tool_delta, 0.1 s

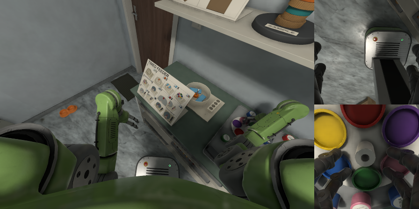R 630 680 243, 1 100 2, -34 -1 94, 64, tips 18 -43 146, 18 37 147, -18 34 150, -18 -34 151. L -196 602 236, 0 100 0, 100 0 -6, 126, tips 18 74 147, 18 -74 147, -18 -74 147, -18 74 147. Base. Camera 731, 0 85 53, 100 0 0

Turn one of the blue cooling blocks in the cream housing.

R500500500500500500499t500502501i500502500m500518499r500482499 L500500500500500500500 B500500500
